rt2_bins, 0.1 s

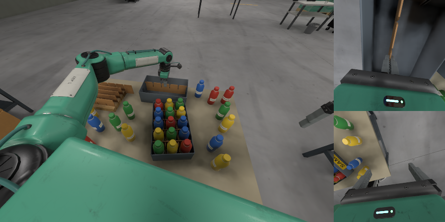R 432 -384 297, 0 0 -100, 0 -100 0, 110. L 741 235 77, 1 0 -100, -99 -15 -1, 2. Base. Head 18 51. Camera 127 22 589, 59 19 -78, 31 -95 0

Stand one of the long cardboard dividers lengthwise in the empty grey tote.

0 128 128 128 128 128 128 0 128 128 128 128 128 128 200 128 128 128 128 128
